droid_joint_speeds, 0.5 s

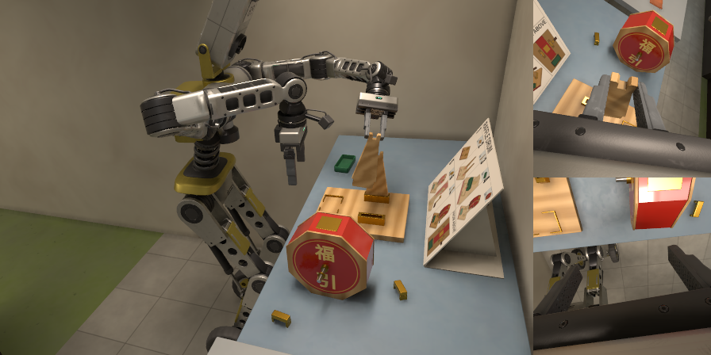R joints -13 115 26 114 -63 90 -148, 350 -350 302, 0 0 -100, 0 -100 0, 110. L joints 93 7 -85 58 -50 57 -38, 535 -139 299, -4 -81 -59, -98 -9 20, 31. Torso joints 383. Base. Camera 546 -1263 808, -25 83 -49, 97 23 -11

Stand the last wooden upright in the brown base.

[0.00, 0.00, 0.00, 0.00, 0.00, 0.00, 0.00, 0.00, -0.28, -0.19, 0.09, -0.25, -0.06, 0.00, -0.73, 0.81, 0.000, 0.000, 0.000, 0.000]
